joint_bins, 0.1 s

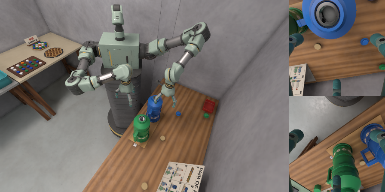R joints 90 3 -78 112 -131 127 161, 348 63 296, 0 0 -100, 11 99 0, 127, tips 0 -72 147, 62 35 147, -62 36 147. L joints -27 133 16 127 -84 64 -164, 367 331 298, 0 0 -100, -97 23 0, 126, tips 0 72 147, 62 -36 147, -61 -35 146. Torso joints 428. Base. Camera 923 148 1025, -63 4 -78, 1 100 4

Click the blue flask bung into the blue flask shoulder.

128 127 128 128 128 128 129 228 128 128 128 128 128 128 128 128 128 129 127 127 128 128 128 128 227 128 128 128 128 128 128 128 128 128 128 128 128 128
